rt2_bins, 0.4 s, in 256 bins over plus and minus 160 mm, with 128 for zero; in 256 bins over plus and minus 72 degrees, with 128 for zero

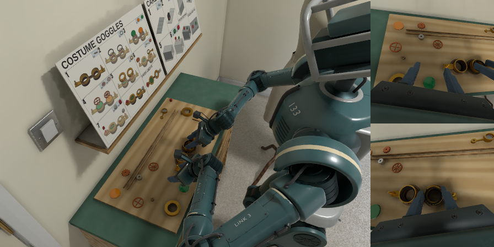R 458 -49 61, 64 14 -76, 23 -97 1, 43. L 432 145 105, 64 -14 -76, -21 -98 1, 60. Base. Camera 196 625 911, 27 -65 -71, -92 -39 0

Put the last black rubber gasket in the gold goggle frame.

0 130 128 126 128 128 128 160 128 128 128 128 128 128 117 128 128 128
